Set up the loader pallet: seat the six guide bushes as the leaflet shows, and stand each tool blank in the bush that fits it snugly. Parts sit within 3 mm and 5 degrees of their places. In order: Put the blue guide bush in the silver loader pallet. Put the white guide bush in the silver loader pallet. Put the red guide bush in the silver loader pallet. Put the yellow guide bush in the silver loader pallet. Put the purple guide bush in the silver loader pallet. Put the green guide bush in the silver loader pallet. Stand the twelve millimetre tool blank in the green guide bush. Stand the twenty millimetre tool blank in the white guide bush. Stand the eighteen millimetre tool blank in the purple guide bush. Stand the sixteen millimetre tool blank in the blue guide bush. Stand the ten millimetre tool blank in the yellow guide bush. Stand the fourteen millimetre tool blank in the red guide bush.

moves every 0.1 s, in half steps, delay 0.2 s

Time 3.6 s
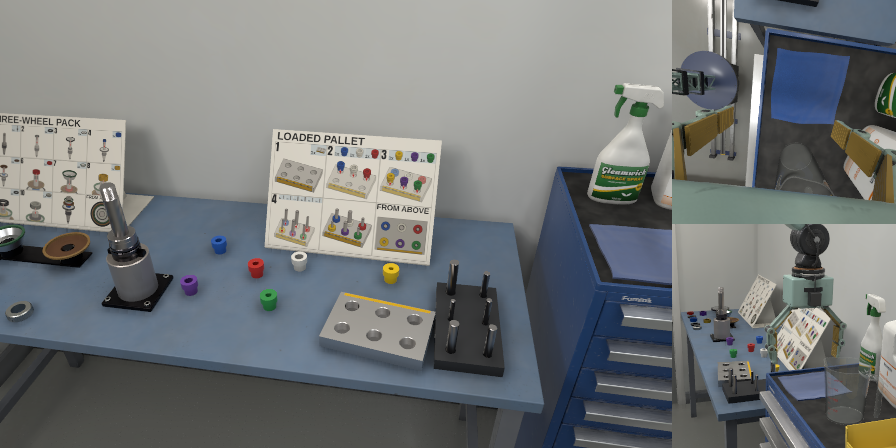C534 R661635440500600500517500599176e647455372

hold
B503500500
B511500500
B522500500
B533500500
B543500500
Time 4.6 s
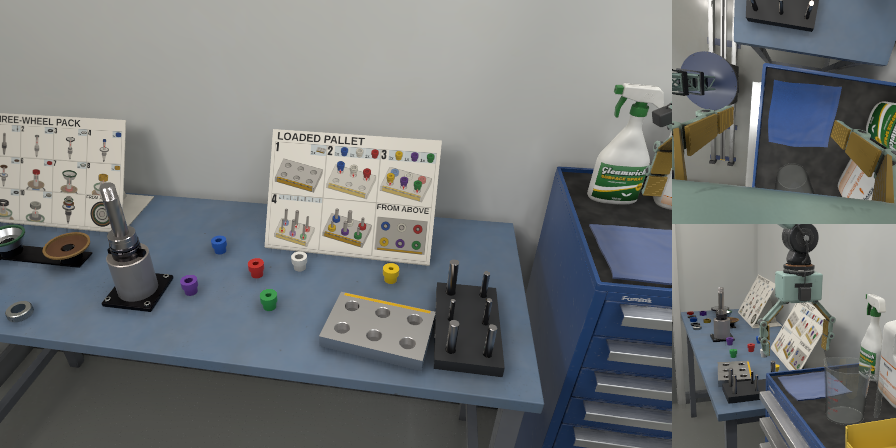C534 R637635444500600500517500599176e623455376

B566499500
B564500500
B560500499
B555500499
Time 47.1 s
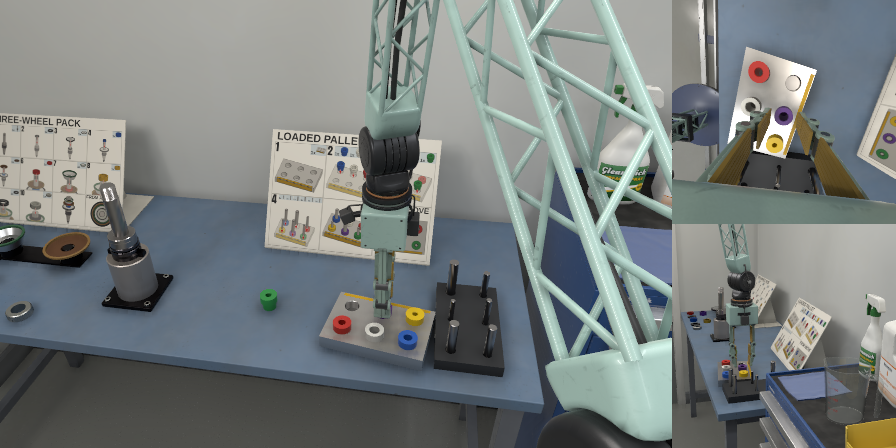C534 R518681451501600500517500599052e525483414

R402480523
R389496527
R389506527
R389512527
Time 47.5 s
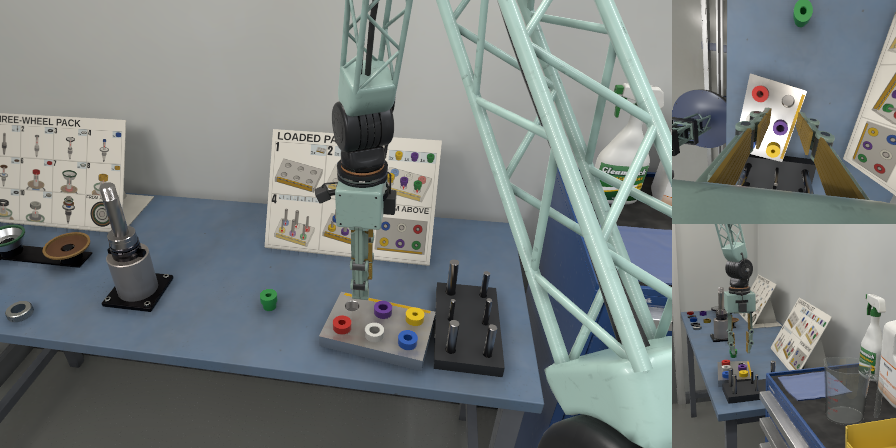C534 R501674455501600500517500598052e513482410

R389518527
R391522527
R394526525
R404530523
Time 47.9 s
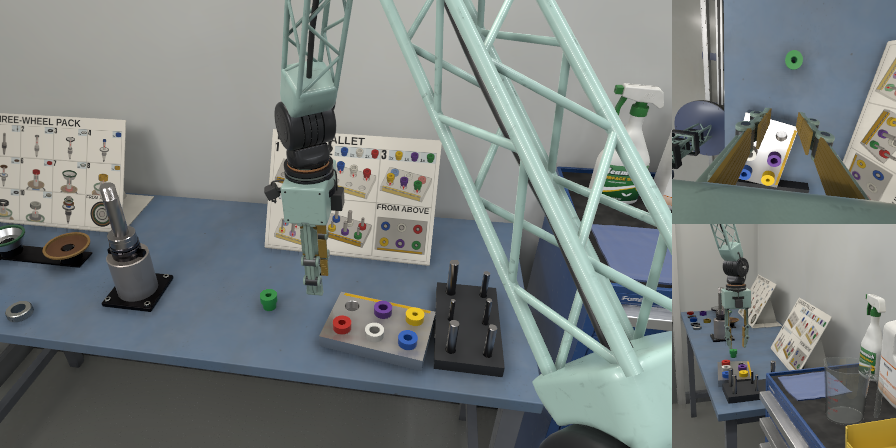C534 R475677461503600499517501598052e498489410

R417532519
R441532514
R464530510
R483518505
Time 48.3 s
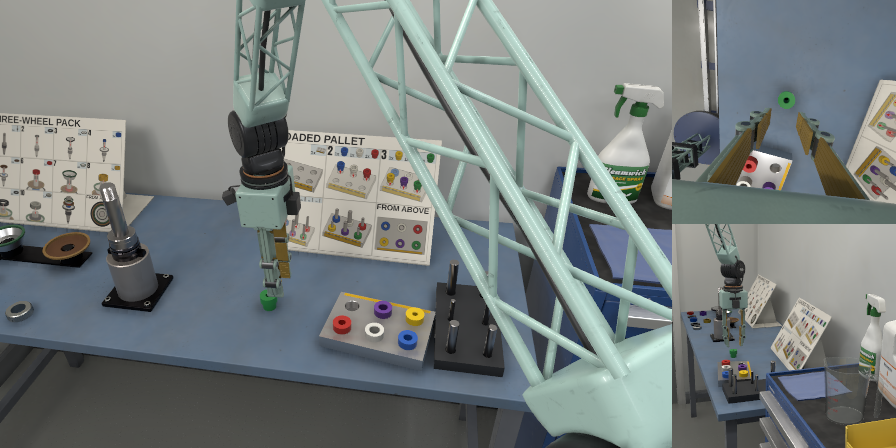C534 R459682465503600499517501598052e486498412

hold
R500502500
hold
hold
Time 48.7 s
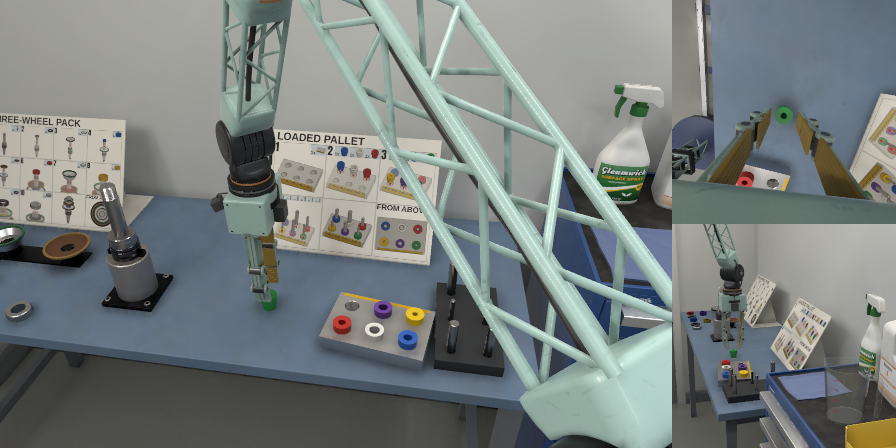C534 R456685465501600500517500599052e485500412

hold
R500514500
R500526500
R500528500
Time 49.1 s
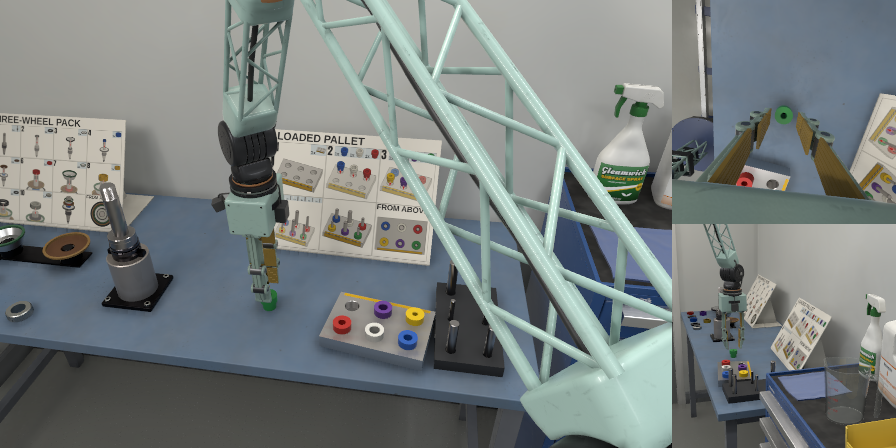C534 R456686466501600500517500598052e485501413

R500518500502500500477
R500510500
R500508500
hold
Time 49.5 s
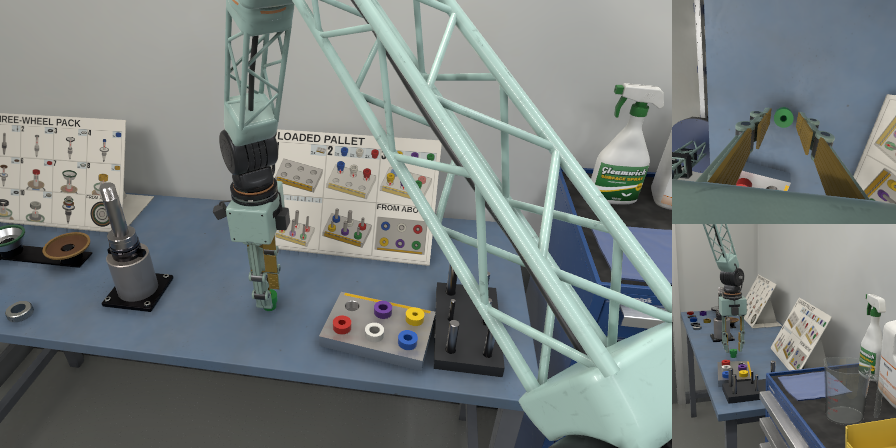C534 R456691465501600500517500599042e484504414

hold
hold
hold
R515486497500500500490
R534470492
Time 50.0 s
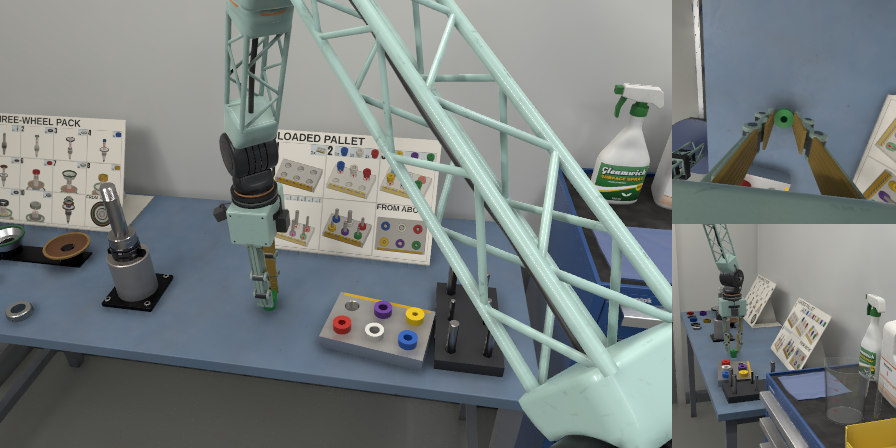C534 R456691465501600500517499599036e484504414

R563458487
R584460485
R597468481
R599472480
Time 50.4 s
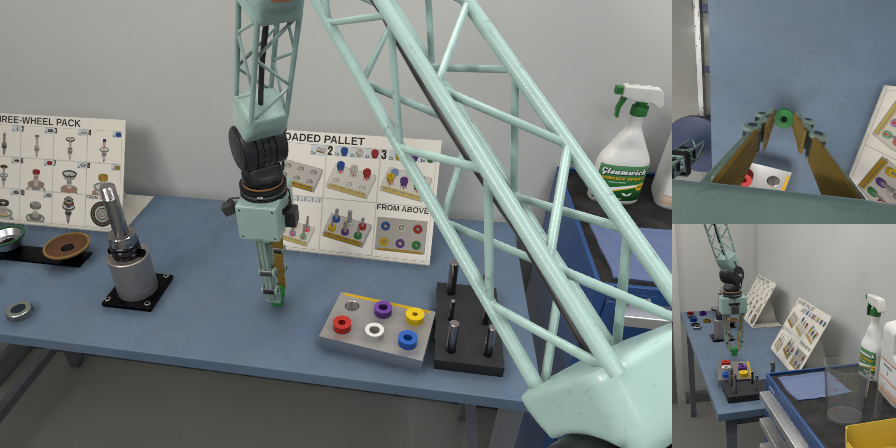C534 R465685464500600501517499599036e493495413

R599478481496500497500
R599484480
R593492482
R580502484
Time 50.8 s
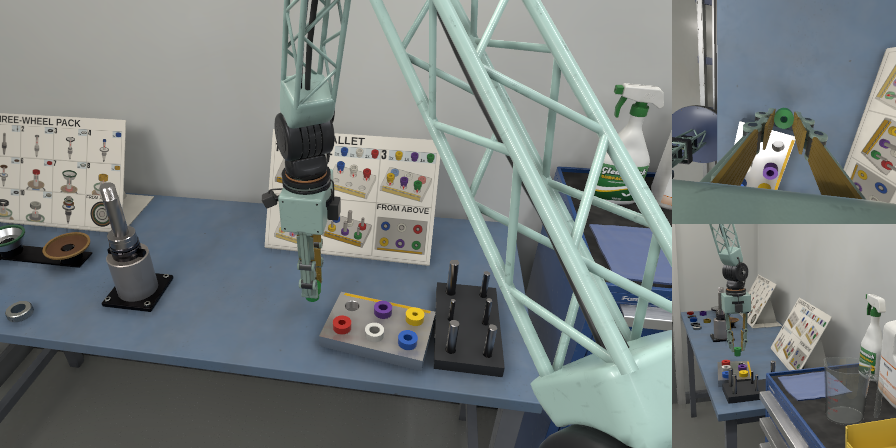C534 R486680460499600501517499599036e507487413

R557512490
R534518494
R515512497
R504506499
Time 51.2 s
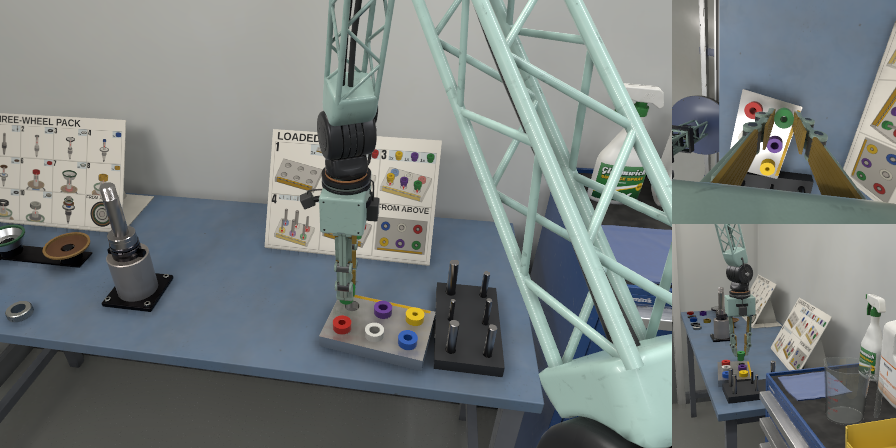C534 R501680457499600500517500599036e515487415

hold
hold
hold
R500502500
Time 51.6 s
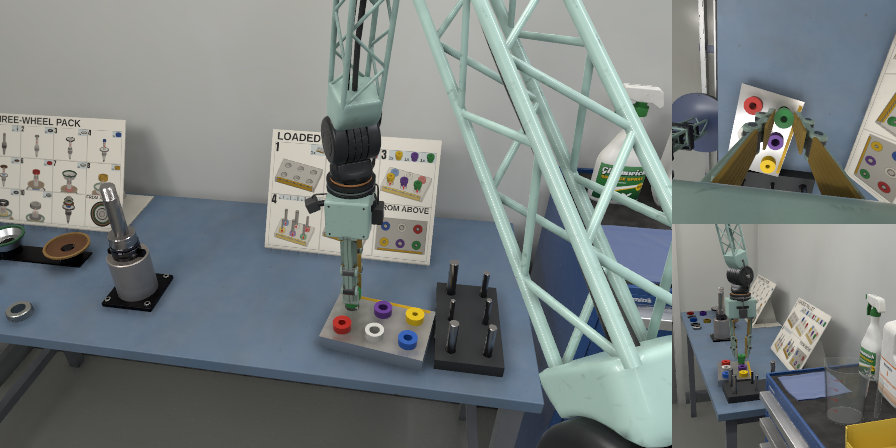C534 R502682457501600500517500599036e514487415

R500508500
R500512500
R500512500
R500510500
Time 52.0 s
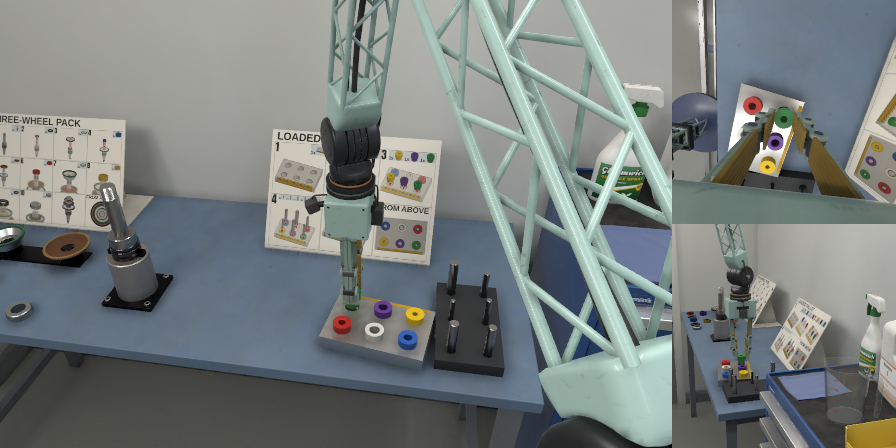C534 R502683457501600500517500599036e514488416

R500510500
R500512500
R500512500
R500512500
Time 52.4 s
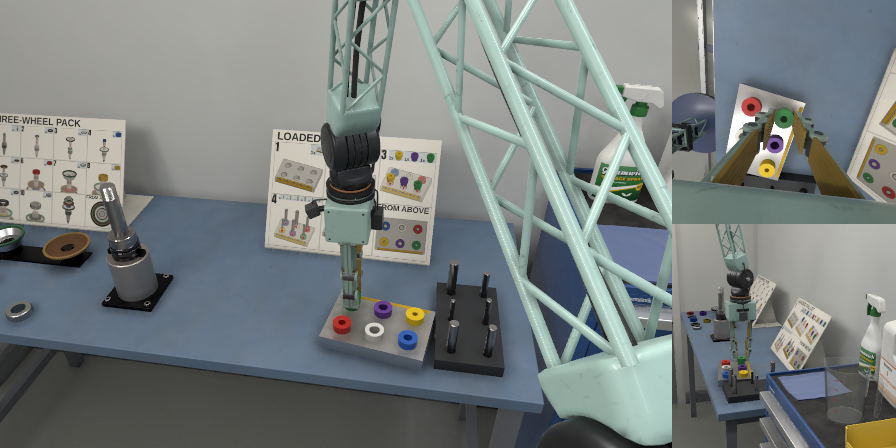C534 R502685457501600500517500599036e514490417

R500512500
R500512500
R500508500
R500500500
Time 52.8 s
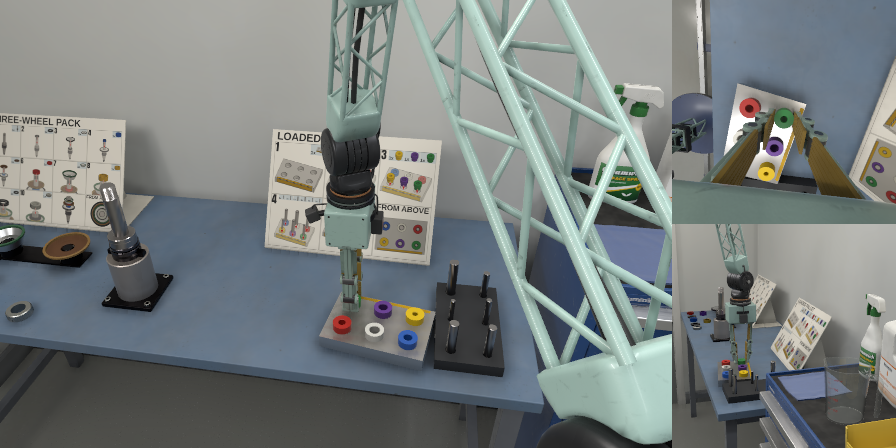C534 R502688457501600500517500599036e513492419

hold
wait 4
R500498500500500500515
hold
R500496500
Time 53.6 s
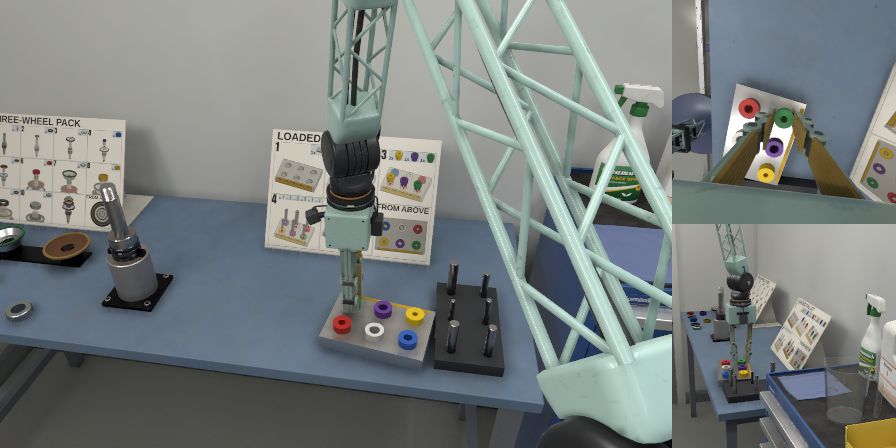C534 R502688457501600500517500599036e513492419

R500492500
R502474500
R509456498
R538450493
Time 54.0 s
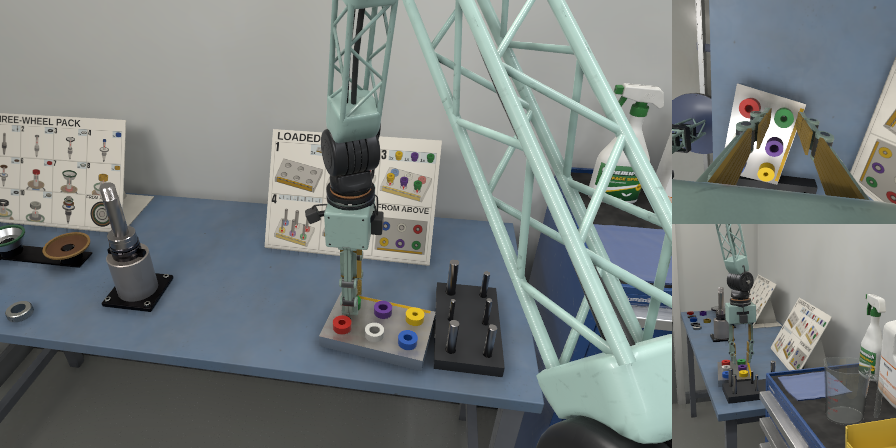C534 R502685457501600500517500599051e514490417

R569454488500500500483
R593464482
R604470478
R609476479
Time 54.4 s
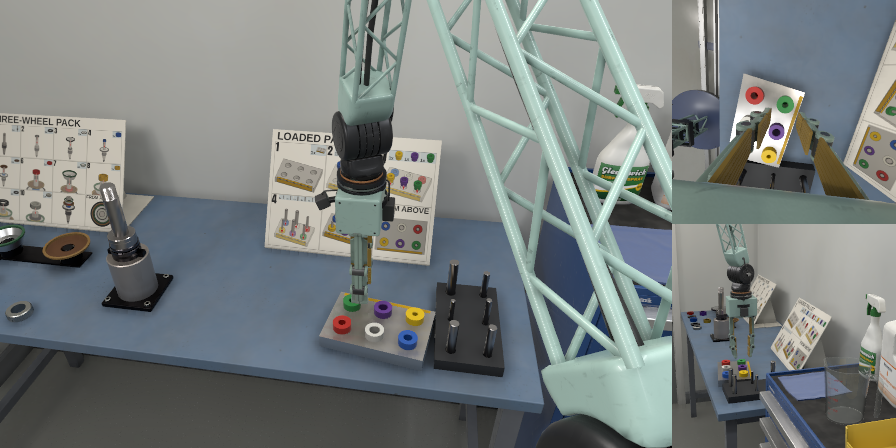C534 R514676454500600501517499599038e524481413

R609478479
R610482477
R612484478
R611490480
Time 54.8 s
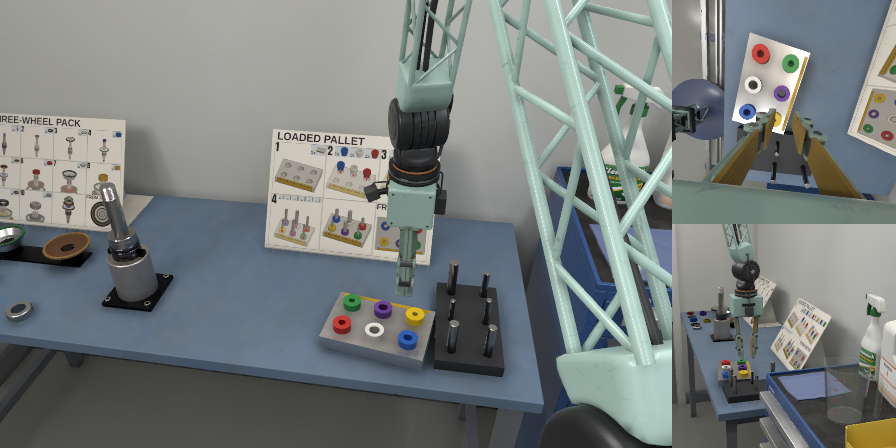C534 R537671450499600501517499599034e542475410

R609492479
R601496480
R591502482
R566512486
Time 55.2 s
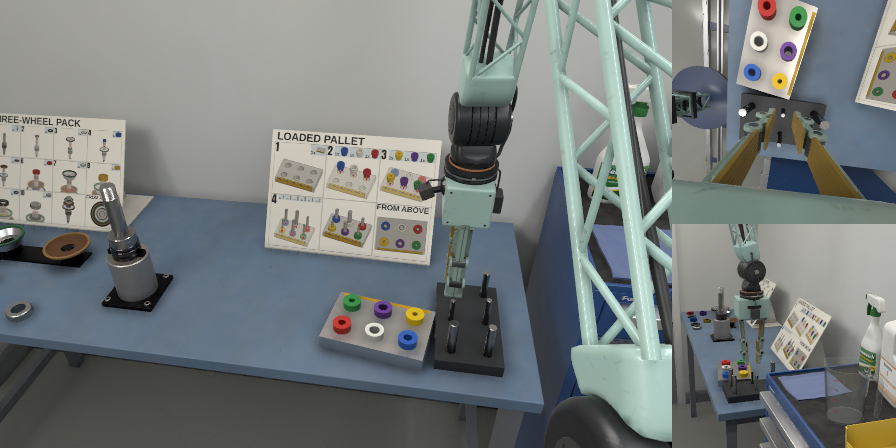C534 R560669446499600501517499599034e559473408

R542518491
R519512497
R506504499
R500500500
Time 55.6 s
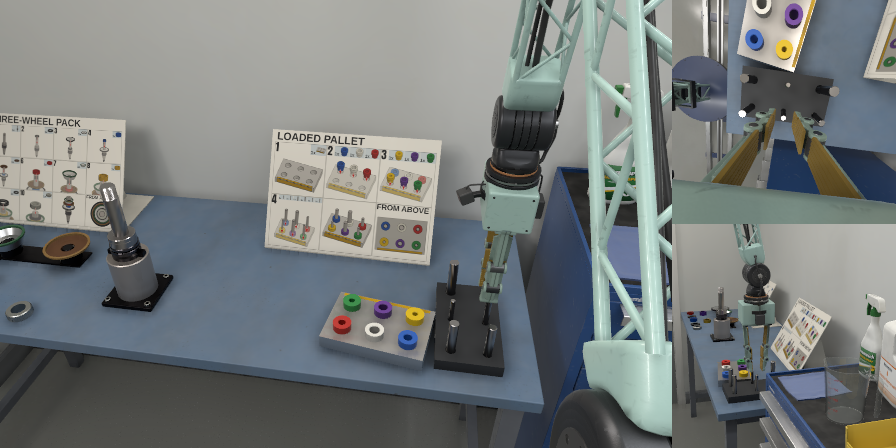C534 R570671444499600500517500599034e566474409

hold
hold
hold
R500524500
